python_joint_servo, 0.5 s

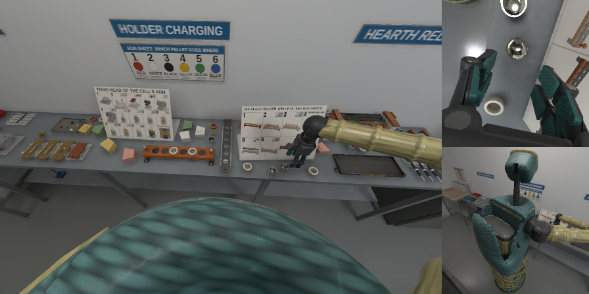R joints 90 56 70 119 -100 -73 -35, 615 -236 954, -1 0 -100, 98 18 -1, 60. Torso joints 800. Base. Camera 121 16 1639, 57 14 -81, 23 -97 0
arm.servo_j([1.565, 0.974, 1.227, 2.078, -1.741, -1.278, -0.619])
arm.gripper.move(0.060)
torso.move(0.800)
base.move(0.000, 0.000, 0.000)

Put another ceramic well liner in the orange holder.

arm.servo_j([1.570, 1.130, 1.188, 2.004, -1.729, -1.238, -0.849])
arm.gripper.move(0.062)
torso.move(0.799)
